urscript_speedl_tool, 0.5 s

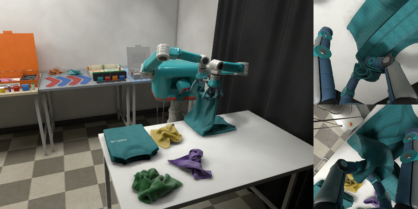R 335 541 1610, 0 100 0, 37 0 -93, 2, tips 0 -9 120, 84 0 118, 0 7 119, -75 0 122. L 393 541 1453, 0 100 0, -36 0 93, 1, tips 0 8 120, 76 0 122, 0 -7 119, -76 0 122. Base. Camera 1615, 1 39 92, 100 -3 0

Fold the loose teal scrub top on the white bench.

speedl(in_tool([-0.012, 0.001, -0.001, 0.00, 0.00, 0.03]), a=5) # right
rq_move(255) # right
set_thumb([0.000, 0.000, 0.000]) # right
set_index([0.000, 0.000, 0.000]) # right
set_middle([0.000, 0.000, 0.000]) # right
set_ring([0.000, 0.000, 0.000]) # right
speedl(in_tool([0.018, -0.003, 0.001, 0.02, 0.01, 0.04]), a=5) # left
rq_move(255) # left
set_thumb([0.000, 0.000, 0.000]) # left
set_index([0.000, 0.000, 0.000]) # left
set_middle([0.000, 0.000, 0.000]) # left
set_ring([0.000, 0.000, 0.000]) # left
set_base([0.000, -0.004, 0.072])
